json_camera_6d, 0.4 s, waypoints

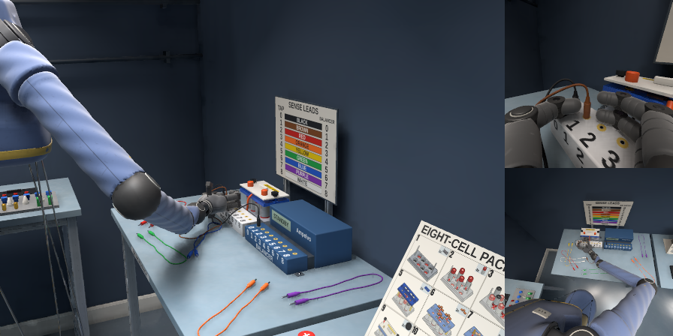R -98 106 2041, 38 -19 91, 93 7 -37, 23, tips 0 -23 159, 15 22 160, -15 22 160. Base. Camera 690, -2 -97 -25
{"arm": {"position": [-0.098, 0.106, 2.041], "rotation": [-0.007, -0.979, -0.203, 0.926, 0.070, -0.370], "gripper": 0.023, "thumb": [0.000, -0.023, 0.159], "index": [0.015, 0.022, 0.160], "middle": [-0.015, 0.022, 0.160]}, "base": [0.000, 0.000, 0.000]}

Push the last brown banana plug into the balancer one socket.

{"arm": {"position": [-0.130, 0.074, 1.973], "rotation": [-0.192, -0.977, 0.096, 0.913, -0.214, -0.348], "gripper": 0.022, "thumb": [0.000, -0.023, 0.159], "index": [0.015, 0.022, 0.160], "middle": [-0.015, 0.022, 0.160]}, "base": [0.000, 0.000, 0.000]}
